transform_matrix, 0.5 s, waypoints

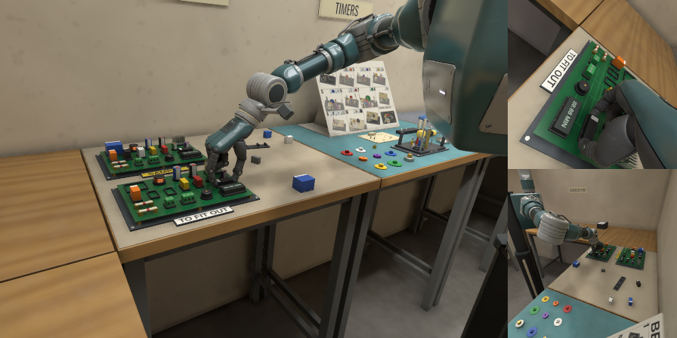R 433 -181 879, 1 1 -100, 67 74 2, 20, tips 14 23 124, 14 71 124, 7 45 63, -10 43 56, -22 42 51. Base. Camera 204 438 1178, 24 -90 -38, -96 -28 5
matrix: -0.740 0.672 0.011 0.433 0.672 0.740 0.011 -0.181 -0.001 0.015 -1.000 0.879; gripper: 0.020; thumb: 0.014 0.023 0.124; index: 0.014 0.071 0.124; middle: 0.007 0.045 0.063; ring: -0.010 0.043 0.056; little: -0.022 0.042 0.051
base: 0.000 0.000 0.000

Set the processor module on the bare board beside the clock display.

matrix: -0.740 0.673 -0.005 0.433 0.673 0.740 0.006 -0.182 0.008 0.001 -1.000 0.876; thumb: 0.014 0.023 0.123; index: 0.014 0.073 0.124; little: -0.021 0.041 0.051
base: 0.000 -0.001 0.000
